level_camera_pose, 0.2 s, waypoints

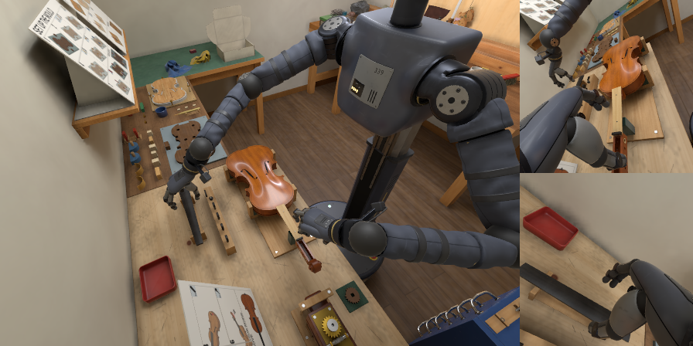R -306 688 516, -2 100 -1, -91 -2 -41, 66, tips 15 6 124, 24 87 126, 6 87 125, -10 40 66, -21 39 60. L 119 641 363, -8 98 19, 69 20 -70, 82, tips 15 2 124, 24 -93 125, 6 -97 125, -10 -40 66, -22 -39 60. Base. Camera 1610, -4 73 68, 100 6 0
R423672379498600499409498459066t500500500i500500500m500500500r500500500l500500500 L530660341492598519569520430082t500500500i500500500m500500500r500500500l500500500 B500500500

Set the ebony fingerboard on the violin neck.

R423676379498600499409498459061t500506500i500498500m500498500l500500499 L530661341492598519569520430073t500495500i500505500m500505500
